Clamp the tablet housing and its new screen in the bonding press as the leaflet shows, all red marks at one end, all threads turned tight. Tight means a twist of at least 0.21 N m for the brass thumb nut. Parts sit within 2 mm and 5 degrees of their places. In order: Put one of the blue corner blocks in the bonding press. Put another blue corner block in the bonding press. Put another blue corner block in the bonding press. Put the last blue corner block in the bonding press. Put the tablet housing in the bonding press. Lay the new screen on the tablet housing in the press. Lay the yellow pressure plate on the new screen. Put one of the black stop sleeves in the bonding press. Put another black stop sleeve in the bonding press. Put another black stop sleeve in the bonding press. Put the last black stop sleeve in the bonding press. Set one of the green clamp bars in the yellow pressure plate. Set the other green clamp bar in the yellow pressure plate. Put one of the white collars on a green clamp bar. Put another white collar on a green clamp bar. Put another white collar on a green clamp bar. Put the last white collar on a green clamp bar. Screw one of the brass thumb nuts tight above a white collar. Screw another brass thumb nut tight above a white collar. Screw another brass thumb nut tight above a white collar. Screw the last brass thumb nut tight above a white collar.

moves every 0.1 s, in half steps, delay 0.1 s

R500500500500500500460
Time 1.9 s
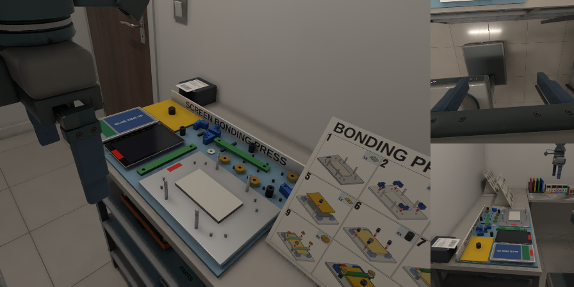C535 R468545304501600500573500431110e385465281

R503506512500500500460
R508516532500500500460
R515528559500498500460
R520540586500498500460
R526548601500498500490
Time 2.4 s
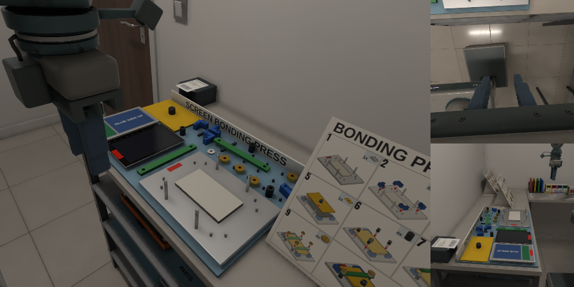C535 R470550314501600500573500432028e389464286

R527550606500498500500
R527550606500498500500
R525550605501496498500
R527550606
R527550606501498498500
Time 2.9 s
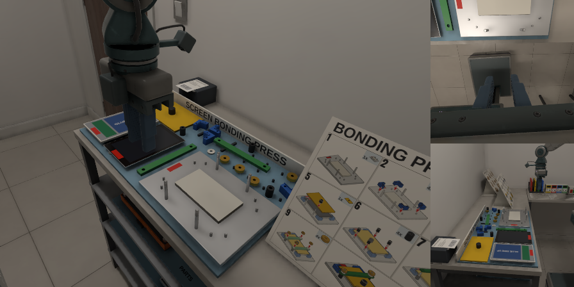C535 R477564342500600500575499434027e403465309

R527550606500498500500
R527550606500496500500
R527550606
R527550606501498498500
R527550606501498498500
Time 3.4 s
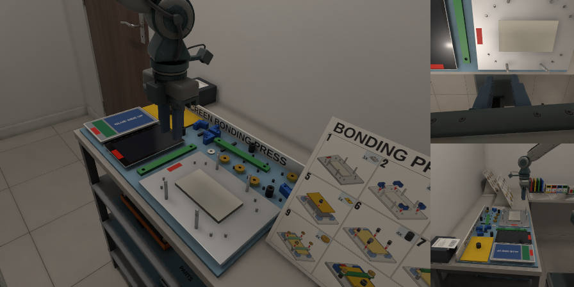C535 R485578372500600499576499435027e416474334

R527550606e532558580
R527548606503498500500e532564577
R526548608503496500500
R527550606501496498500
R530550606
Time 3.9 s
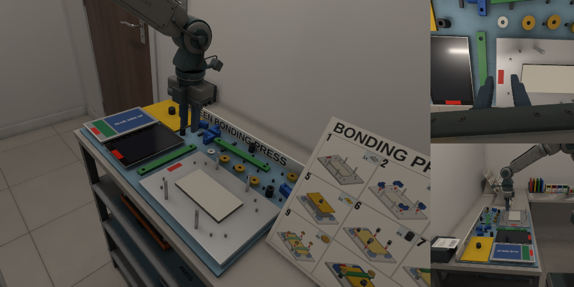C535 R492592401500600500578500437027e426491355

R530550606500498500500
R528548602500498500500
R523540588501498498500
R517528566501498498500
R512516537
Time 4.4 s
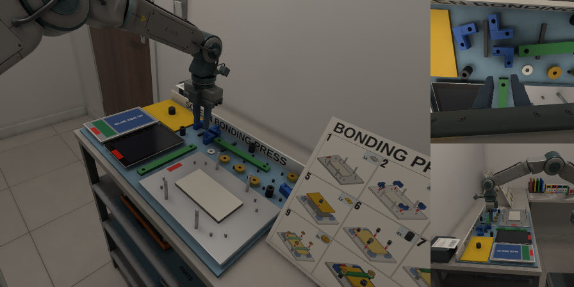C535 R498604427500600499579499439027e436517370

R507506513
hold
hold
hold
B505500500
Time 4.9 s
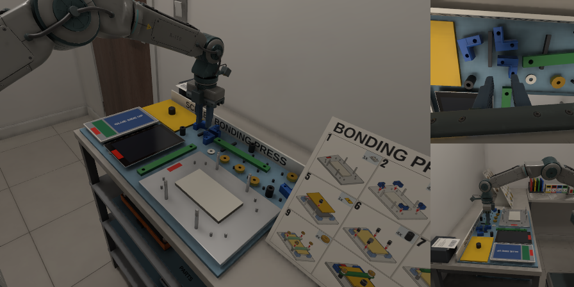C535 R500606430501600499579499439027e438523372

B518500500
B533500500
B540500500
B536500500
B522500500
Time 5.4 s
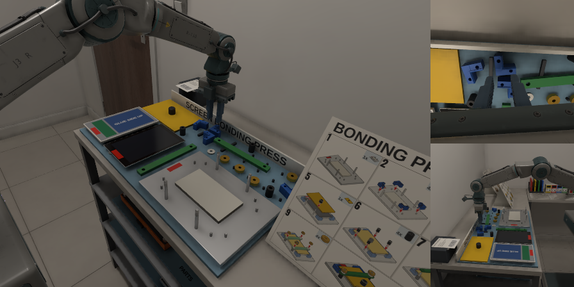C535 R510606441501600499579499439027e446523381

hold
R497496498
hold
hold
hold
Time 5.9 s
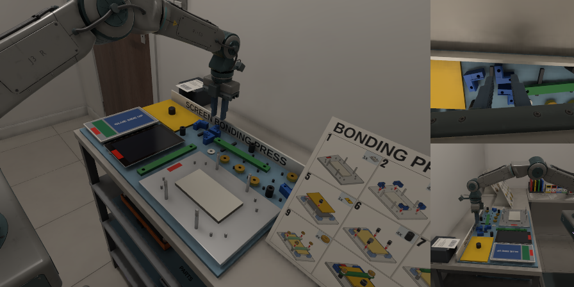C535 R512606443501600499579499439027e450523385

hold
R495514504
R491530508
R494540508
R498542503
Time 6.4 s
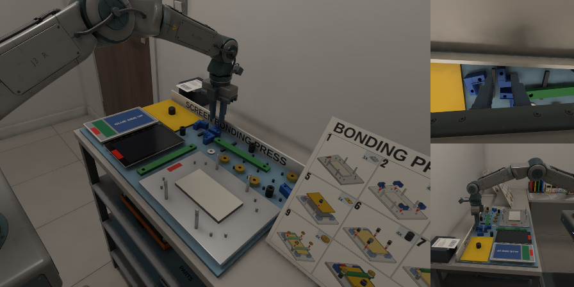C535 R510610444501600499579499439027e450524386

R501540498
R501532498
R500518500503500500500
R500506500
hold
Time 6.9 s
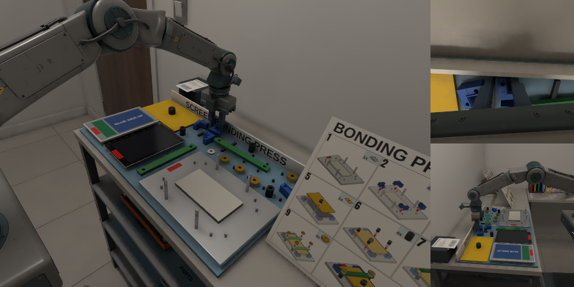C535 R510618444501600500579500439027e451528387

hold
R500500500500500500473
hold
hold
hold
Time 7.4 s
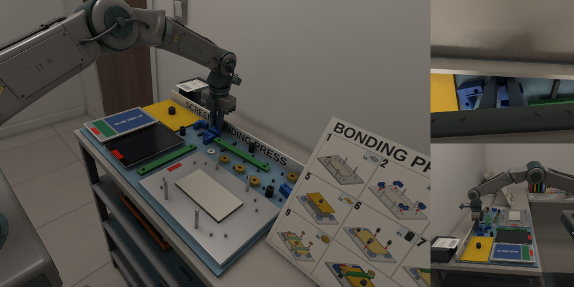C535 R510618444501600501579500439015e451528387

R500496500
R498474496
R494452485
R477446455500504500500
R461456422499506502500
R449474398499506502500
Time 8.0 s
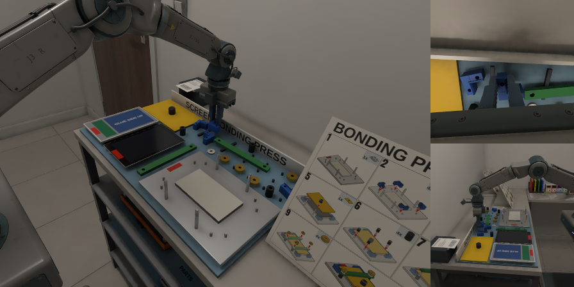C535 R508610440501600501579500438015e447518384

R444490386497506500500
R442500382497508500500e455418453
R442500382500508500500e460428450
R442500382500506500500e469434446
R442500382499506502500e473440444
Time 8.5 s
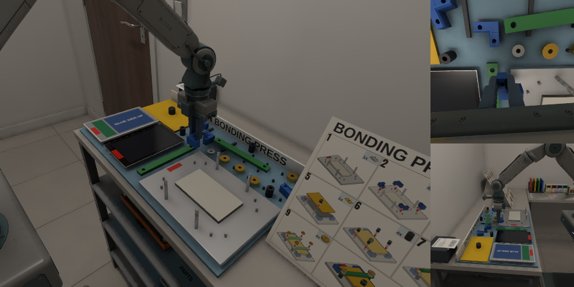C535 R493607410501600501574500433015e436493371

R442502385499508502500
R445502390499508502500
R458500410
R470500437497504500500
R483502469
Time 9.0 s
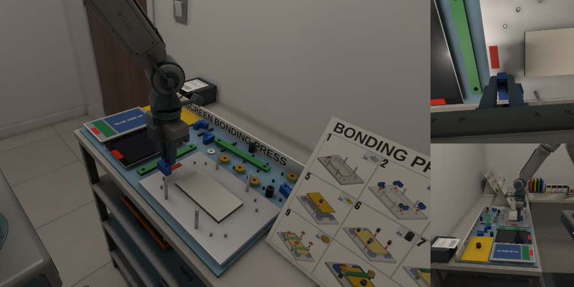C535 R479607381501600501570500429015e429479355

R494500491
hold
hold
R503516500502500501500
R504530501
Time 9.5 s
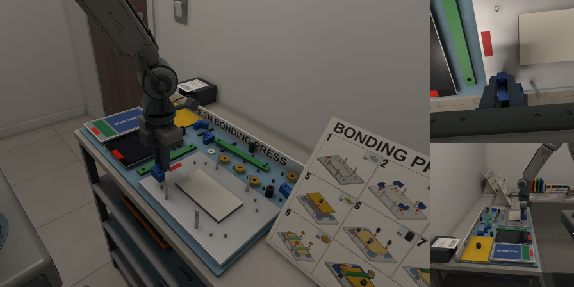C535 R477607377501600500569499428015e428478354

R504530501
R500520500
R498516499
R500516500
R502510501
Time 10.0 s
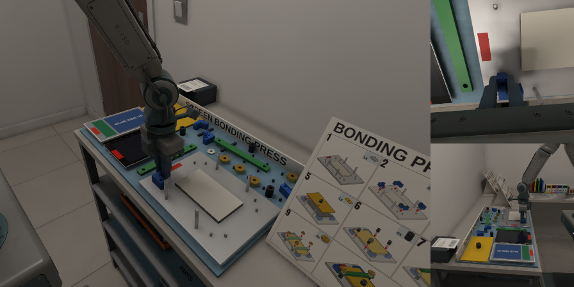C535 R477614377500600500570500428015e433481356

R500502500
hold
hold
R500502500499500502512
hold
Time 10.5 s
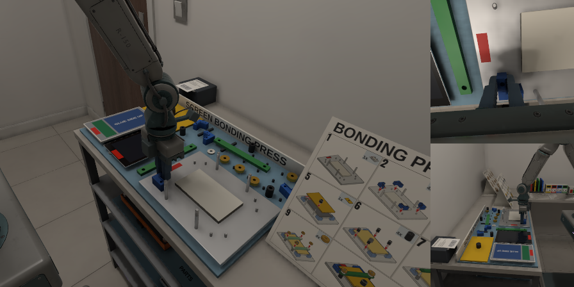C535 R477615377500600500569500428015e434482357

hold
hold
R500486503
R502462507501502498500
R510454530501516498500
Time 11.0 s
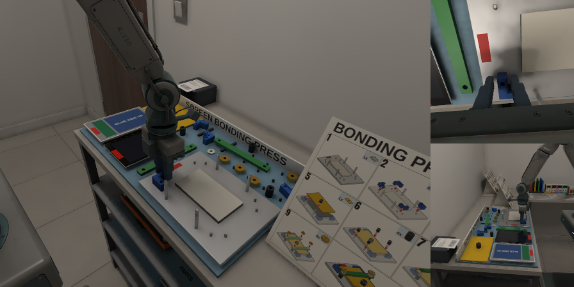C535 R477613377500600500569500428027e433482357

R523466565500536500500
R533486598499550502500
R537496616500558500500
R540498622500564500500e490562583
R541500624500566500500e492570582
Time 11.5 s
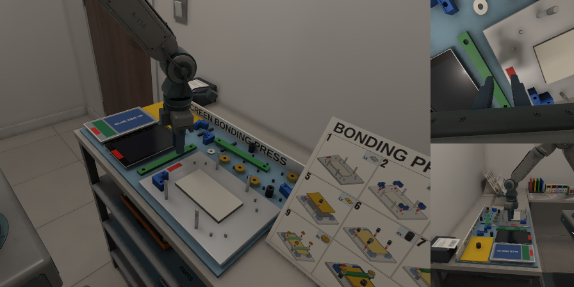C535 R485606400500600500535500406027e429486366

R540502626501564498500
R541502624501564498500
R540500622501564498500
R542500623501564498500
R537502606501556498500
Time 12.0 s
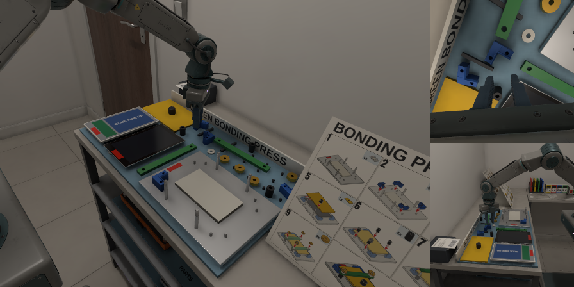C535 R496606434500600500475500403027e430508386

R528508579501542498500
R518508546503526500500
R508504519503512500500
hold
hold
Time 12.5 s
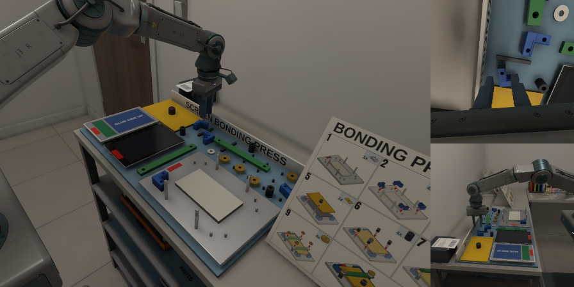C535 R501608449500600500449500414027e437525393

hold
hold
hold
R503498500
hold
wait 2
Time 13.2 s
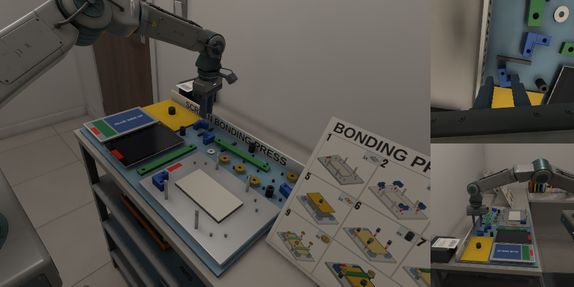C535 R501608449501600501449501414027e437525393

R497522500
R497542500500498500500
R499550502
R500544500
R500526500
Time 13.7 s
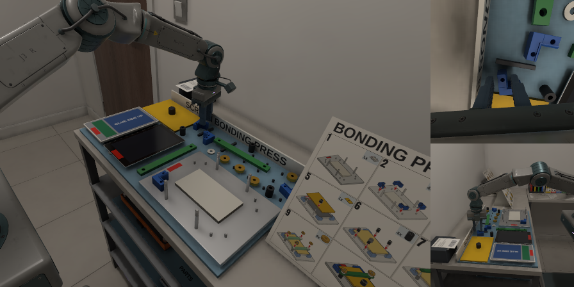C535 R501616449501600500450501414027e437528394

hold
hold
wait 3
R498500499
hold
R499500502
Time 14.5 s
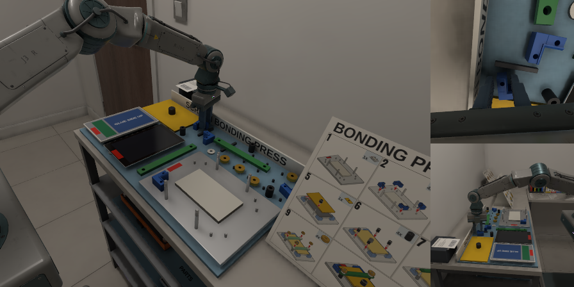C535 R501618449501600501450501413027e438530394

hold
hold
R501500498500500500473
hold
hold
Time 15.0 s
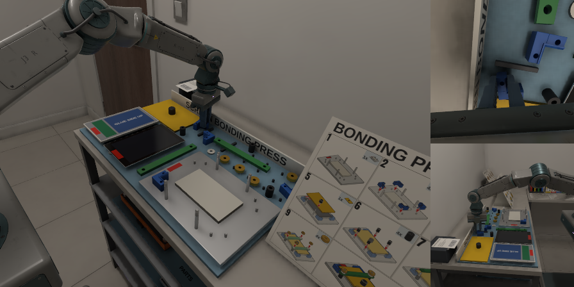C535 R501618449501600501450501413015e438530394

hold
R498496499
R500478497
R501458488500502500500
R503448460500506500500
R503450427499510502500e476432479
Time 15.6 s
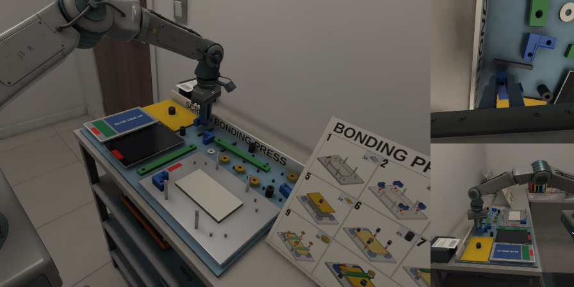C535 R501612447501600501449501414015e437527393

R505468401499514502500e475430473
R505490388500516500500e483434469
R507500382500518500500e490442467
R507500382499518502500e496448466
R509500383499516502500e503454467
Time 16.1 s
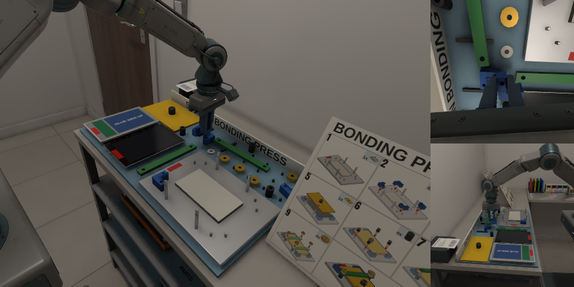C535 R502607419500600501437501422015e432508386

R508500388498516499500
R504500412498512499500
R502500441499508502500
R503500470
R503500490500502500500
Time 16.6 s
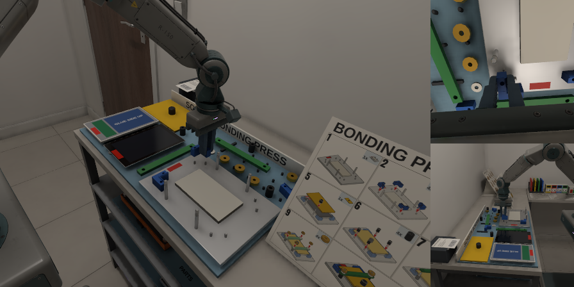C535 R503607395500600500429500430015e433499378

hold
hold
hold
R499514502
R496528502500502500500
